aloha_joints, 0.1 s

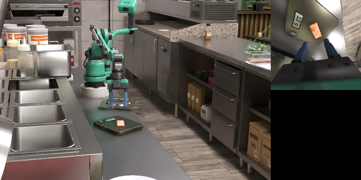R joints 43 56 105 -3 71 24, 372 -361 94, 21 -26 -94, 91 41 9, 42. Camera 1212 -1670 543, -49 84 -24, 86 51 2
[0.754, 0.983, 1.832, -0.047, 1.237, 0.413, 0.55]

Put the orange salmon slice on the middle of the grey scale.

[0.755, 0.963, 1.835, -0.053, 1.232, 0.435, 0.55]
